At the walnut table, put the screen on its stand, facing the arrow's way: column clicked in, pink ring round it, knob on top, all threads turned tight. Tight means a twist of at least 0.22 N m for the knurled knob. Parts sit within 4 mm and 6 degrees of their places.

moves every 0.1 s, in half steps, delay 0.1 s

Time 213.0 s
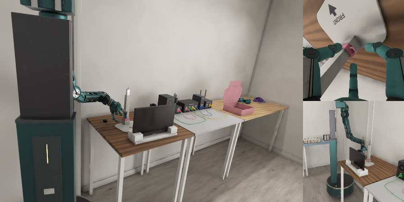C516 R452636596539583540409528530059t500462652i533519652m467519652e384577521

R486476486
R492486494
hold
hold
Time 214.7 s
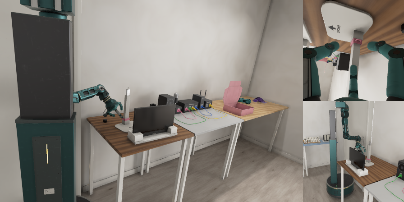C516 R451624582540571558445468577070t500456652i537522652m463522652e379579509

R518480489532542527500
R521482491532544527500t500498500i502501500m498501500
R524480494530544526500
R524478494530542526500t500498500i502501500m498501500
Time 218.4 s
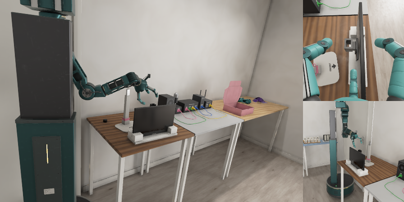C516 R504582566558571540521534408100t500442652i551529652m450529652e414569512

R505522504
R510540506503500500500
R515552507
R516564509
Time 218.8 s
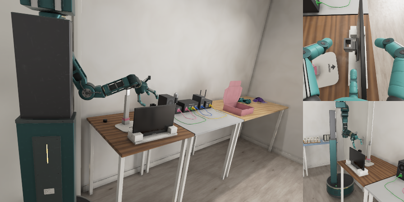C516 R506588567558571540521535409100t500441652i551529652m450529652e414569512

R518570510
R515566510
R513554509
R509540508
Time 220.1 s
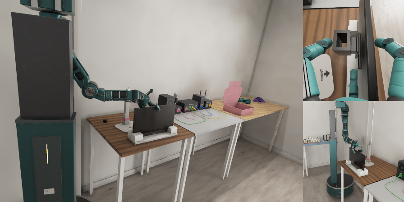C516 R511608570558571540521535409098t500443652i550529652m450529652e418567513

Rt500512500i489494500m511494500
Rt500512500i489494500m511494500
Rt500511500i490494500m510494500
Rt500498500i501500500m510494500
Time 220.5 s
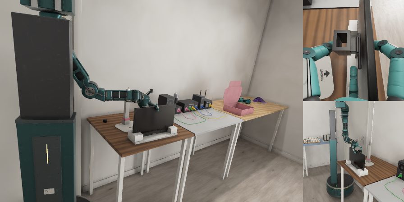C516 R511607570558571540521535409073t500455653i540523652m463521652e418567513

Rm510494500
Rt500505499i495497499m502499499
Rt500513498i485492497m508496497
Rt500519496i478487494m514492494
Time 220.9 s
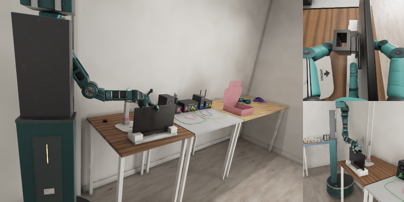C516 R511608570558571540521535409066t500455652i540523652m471517651e418567513

Rt500519496i477487494m515491494
Rt500520496i476486494m511494496
R498500499
Rm501499500
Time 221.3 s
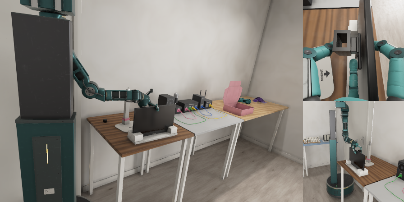C516 R511607570558571540521535409054t500456652i539523652m486508646e418567513

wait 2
R498498499498500499500
R498490499
R500480500497500497500
R501464498
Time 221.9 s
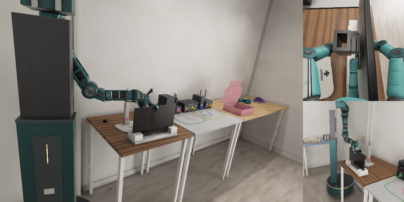C516 R511607570558571540521534408054t500456653i539523653m486508646e417567513

R503444500
R500436497500502494500
R497436497
R497448497500500497500
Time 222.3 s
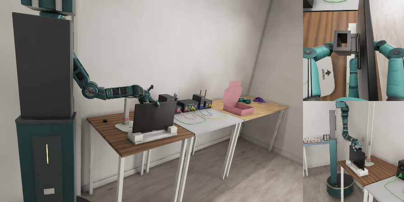C516 R511598570559571539520533408054t500456653i539522653m486508646e417567514

R498462499
R498478499
R498486499
hold
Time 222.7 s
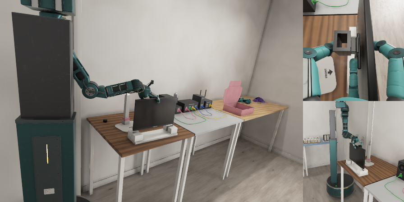C516 R511592570559571539520533408054t500456653i539522653m486508646e418567514

hold
hold
hold
R497492497
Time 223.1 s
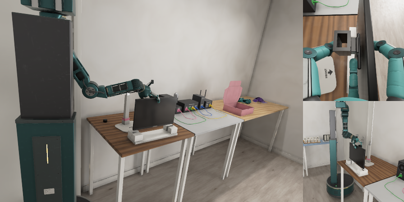C516 R511592570559571539520533408054t500456653i539522653m486508646e418567514

R497492497498500496500
hold
hold
hold
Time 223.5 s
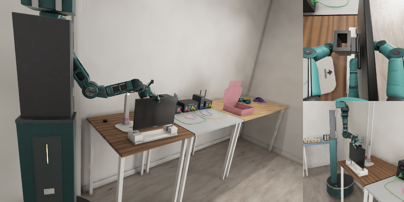C516 R511592570559571538521533408054t500456653i539522653m486508646e418567514

R490486502500498497500
R481478507
R467468517500496497500
R455462525500494497500
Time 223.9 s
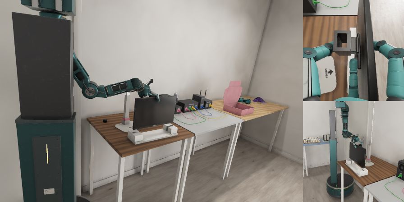C516 R509589571559571539522532408054t500456653i539522653m486508646e416568514

R440454533501492498500
R430452535500490500500
R424454540500490500500
R424456540500490497500
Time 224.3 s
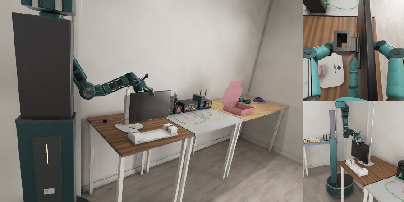C516 R497581578556571542527533409054t500456653i539522653m486508646e411570516

R422458539500490497500
R422458536500490497500
R422458536500490500500
R422460536500492500500
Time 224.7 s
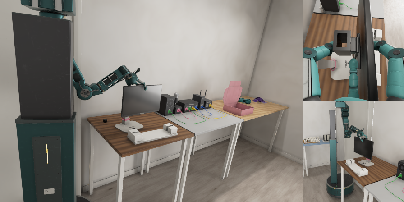C516 R481574587553571546533533412054t500456653i539522653m486508646e405572519

R426466537500492497500
R432476534500492497500
R444488529
R456498523501496498500
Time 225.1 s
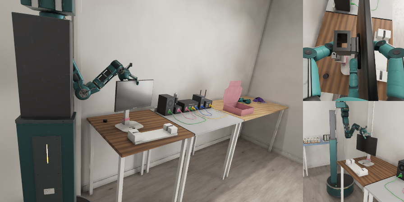C516 R466569596550572549538532413054t500456653i539522653m486508646e401573522

R473504516
R484504510
R492500503
hold
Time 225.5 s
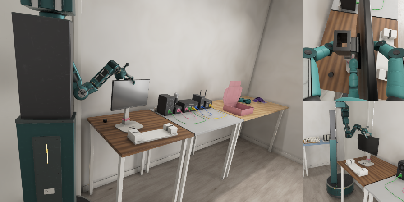C516 R461571600549572549539533414054t500456653i539522653m486508646e398574522

hold
R498498496
R500502494
R500508494
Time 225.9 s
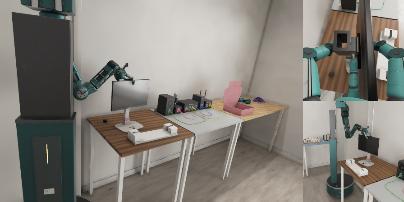C516 R461571599549572550539533414054t500456653i539522653m486508646e398574521

R500512494498502499500
R500518494
R500518494
R497520495
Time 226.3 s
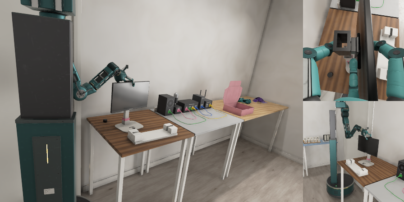C516 R461575599549572548538532413054t500456653i539522653m486508646e396575520

R498518496
R497518497
R497520497
R497526497
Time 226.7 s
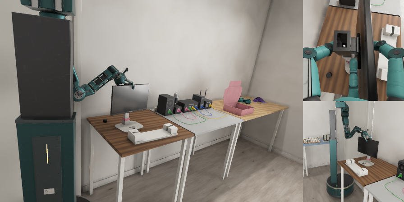C516 R461581599549572549538532413054t500456653i539522653m486508646e394576518

R497526497
R498524496
R498524496
R497518497
